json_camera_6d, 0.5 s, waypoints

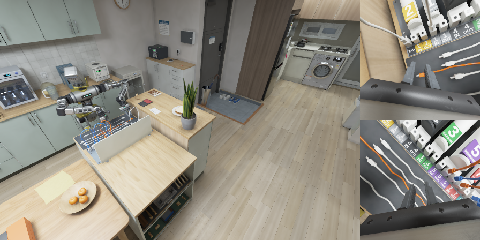R -762 51 1702, 35 80 49, 27 42 -87, 25. L -587 -62 1852, 44 83 35, -89 46 1, 25. Base. Camera 1151, 0 -80 -60
{"right": {"position": [-0.762, 0.051, 1.702], "rotation": [0.896, -0.439, 0.064, 0.267, 0.419, -0.868], "gripper": 0.025}, "left": {"position": [-0.587, -0.062, 1.852], "rotation": [0.151, 0.314, -0.937, -0.886, 0.463, 0.012], "gripper": 0.025}, "base": [0.000, 0.000, 0.000]}

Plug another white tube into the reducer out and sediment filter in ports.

{"right": {"position": [-0.922, 0.107, 1.642], "rotation": [0.863, -0.195, 0.466, 0.504, 0.377, -0.777], "gripper": 0.025}, "left": {"position": [-0.648, -0.064, 1.870], "rotation": [-0.200, 0.706, -0.679, -0.914, 0.116, 0.389], "gripper": 0.025}, "base": [0.000, 0.000, 0.000]}
